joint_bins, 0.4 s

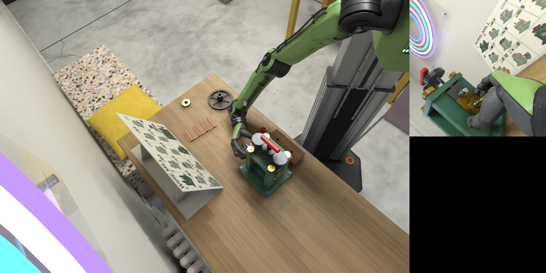R joints -18 34 35 81 116, 285 -410 82, 62 78 0, 77 -62 14, 53, tips 15 12 124, 24 80 125, 6 81 125, -10 40 66. Torso joints 875. Base. Camera 783 -384 1071, -47 -20 -86, -20 97 -11

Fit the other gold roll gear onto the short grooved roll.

114 141 126 121 167 158 128 126 128 128 131 128 128 130 128 128 128 128 128 128 128 128
